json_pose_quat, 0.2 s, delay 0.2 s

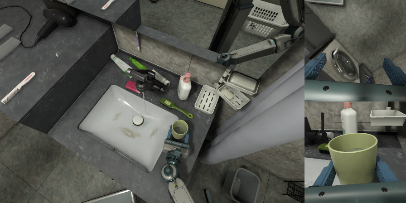R 437 -581 62, 84 -51 -18, -51 -86 4, 68. L 450 377 385, 0 0 -100, 0 100 0, 110. Camera 256 -412 824, 43 -10 -90, -26 -96 -2
{"right": {"position": [0.437, -0.581, 0.062], "rotation": [0.184, 0.744, -0.191, 0.613], "gripper": 0.068}, "left": {"position": [0.450, 0.377, 0.385], "rotation": [0.001, 0.000, -1.000, 0.000], "gripper": 0.110}}

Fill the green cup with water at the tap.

{"right": {"position": [0.415, -0.603, 0.045], "rotation": [0.198, 0.723, -0.224, 0.623], "gripper": 0.058}, "left": {"position": [0.450, 0.378, 0.384]}}
